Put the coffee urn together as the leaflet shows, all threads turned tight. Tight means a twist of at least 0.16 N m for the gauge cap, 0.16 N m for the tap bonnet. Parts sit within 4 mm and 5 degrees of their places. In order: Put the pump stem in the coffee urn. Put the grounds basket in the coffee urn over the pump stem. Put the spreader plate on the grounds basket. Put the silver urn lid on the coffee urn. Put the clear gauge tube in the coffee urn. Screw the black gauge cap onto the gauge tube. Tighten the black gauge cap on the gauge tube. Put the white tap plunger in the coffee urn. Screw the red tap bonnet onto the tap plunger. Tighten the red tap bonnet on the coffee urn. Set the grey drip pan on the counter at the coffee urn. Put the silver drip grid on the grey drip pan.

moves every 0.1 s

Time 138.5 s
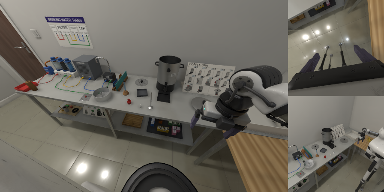C542 R562586298499600499594500467110e584544213

hold
R500497500
R500490500e500491500
R500482500e500482500
R500476500e500476500
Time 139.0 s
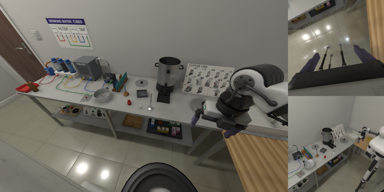C542 R562585298500600499594500467110e584545213

R500476500e500477500
R500480500e500479500
R500488500e501485500
hold
hold
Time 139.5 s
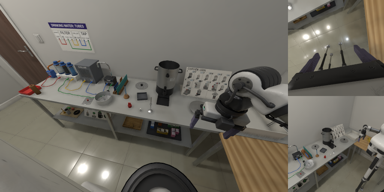C542 R562587298499600499594500467110e584544213

hold
hold
hold
R493504513502500499460
R486508527503499499460
R479512541504498499460
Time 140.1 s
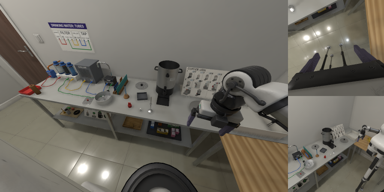C542 R559588303500600501595500468110e586544218

R476514547505498498500
R473515551506498498460e513500552
R472516552507498498460e512509558
R472516553507498499466e508508558
R473516552507498498500e502502556
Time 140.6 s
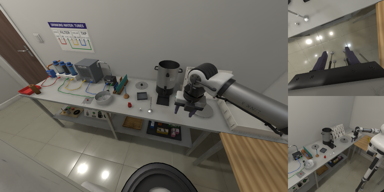C542 R546595327503599510596500471050e591543245

R473515552507498498500
R473515552507498498500
R473515552507498499500
R473515552507498499500
R473515552507499498500
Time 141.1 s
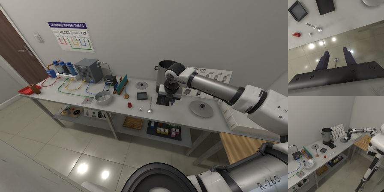C542 R532603353505598521597500474045e587544272

R473515552506499498500
R473515552507498498500
R473515552507498499500
R473514551507498499500
R475514549506498499500
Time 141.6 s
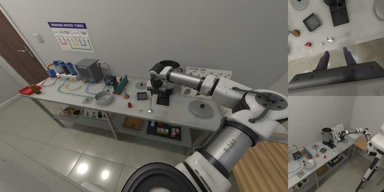C542 R518611379507595531597500477045e576547296

R479512542505498499500
R484509532505499499500
R491505518
hold
hold
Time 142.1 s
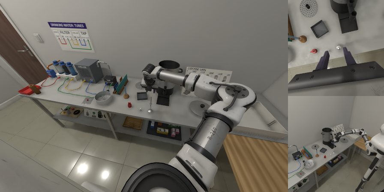C542 R511615392508593536598500478045e569550307

hold
R503511501
R505522503
R505528503
R504526502
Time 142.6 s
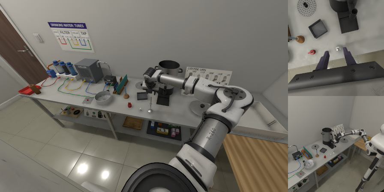C542 R512622393508593537598500479045e570554307

R502525501
R501523500
R500521500
R500519500
R500512500
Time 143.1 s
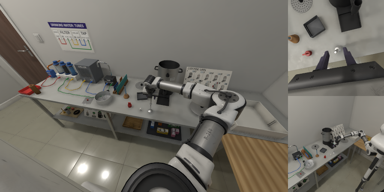C542 R513633393508593537598500479045e570559309

hold
hold
hold
R501500500500500500460
R500500500500500500460
R500500500500500500460
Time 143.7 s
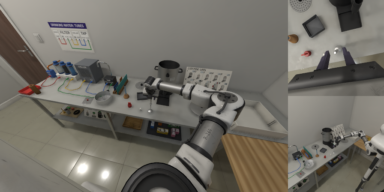C542 R513634393508593537598500479034e570560309

R500500500500500500460
hold
hold
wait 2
R500493500
R500480500
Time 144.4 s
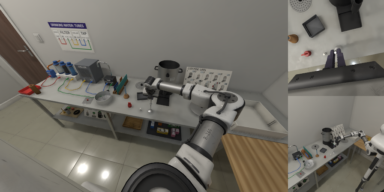C542 R513634393508593537598500479009e570560309

R500466500
R499456500
R499456500
R500462500
R500475500
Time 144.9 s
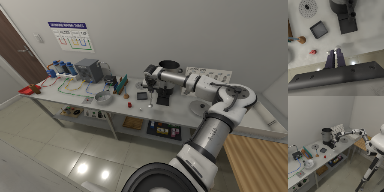C542 R513615393508593537598500479009e570550306

hold
hold
R500500500
hold
hold
B505502501
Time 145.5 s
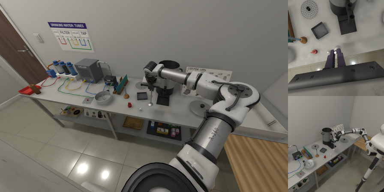C542 R513612393508593537598500479009e569549306

B515506504
B527510507
B538514510
B547518512
B554521515
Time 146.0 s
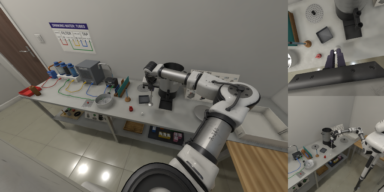C542 R513612393508593537598500479009e569549306

B560523516
B564525518
B566526518
B566526518
B565525517
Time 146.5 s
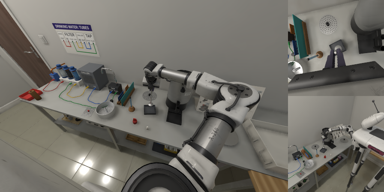C542 R513612393508593537598500479009e568548310

B561523516
B556521515
B548518513
B539515511
B529511508
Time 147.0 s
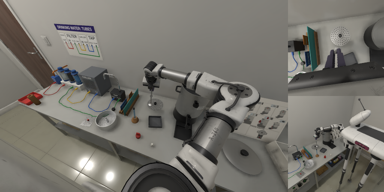C542 R513612393508593536598500479009e569548308

B518507505
hold
hold
hold
hold
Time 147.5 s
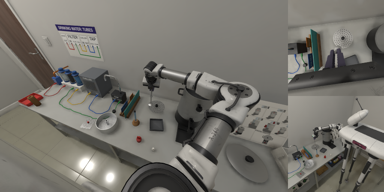C542 R513611393508593537598500479009e569549306

hold
hold
hold
R506487497
R513474494500501500500
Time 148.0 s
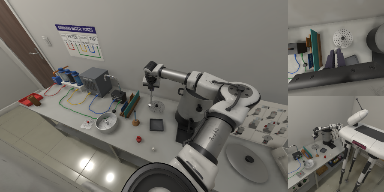C542 R513612393508593537598500479009e570548305

R520460490
R522454488500502500500e512494482
R524450488500502500500e512496482
R524451488500502500500e511500485
R525450488500502500500e508497486
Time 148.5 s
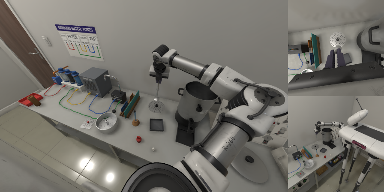C542 R525588387509593537597500476009e575544296

R525450487500502500500e506493486
R525450488500502500500
R525449488500502500500
R526450488500502500500
R528451489500502500500
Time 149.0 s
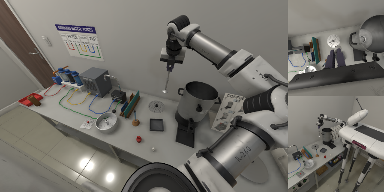C542 R536565382510593536596501473009e577537288

R534457490500502500500
R540463491500502499500
R548474493500502499500
R553483495500502500500
R557493497500503500500
